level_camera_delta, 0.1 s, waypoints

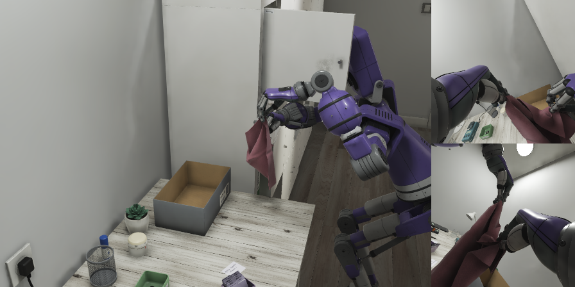R 158 655 1455, -58 53 -62, -36 -85 -39, 0, tips 13 40 124, 22 49 125, 5 51 127, -13 47 122. L 155 544 1365, -44 90 6, 89 44 -10, 0, tips 13 -50 123, 23 -51 126, 4 -47 125, -13 -46 122. Camera 947, 0 43 90, 100 1 0

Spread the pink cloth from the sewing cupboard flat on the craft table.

R504518503500499500500t506537480i496478489m500485492r500500500 L500500500500500500500t507467481i496525487m501511494r500499500
